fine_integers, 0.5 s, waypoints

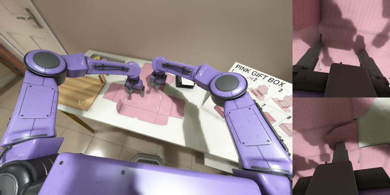R 595 -7 26, 0 0 -100, -17 -98 0, 0. L 546 137 15, 0 0 -100, -17 -99 0, 94. Base. Head 7 56. Camera 118 9 618, 55 7 -83, 12 -99 0
59470,-741,2602,31269,-2736,-34,0,54552,13657,1490,-31294,2696,-39,9367,0,0,0,1252,9836

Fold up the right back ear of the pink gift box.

51518,-4249,4564,31274,-2597,-18,39,54553,13763,767,-31325,2742,28,9391,-4,0,2,1222,9820
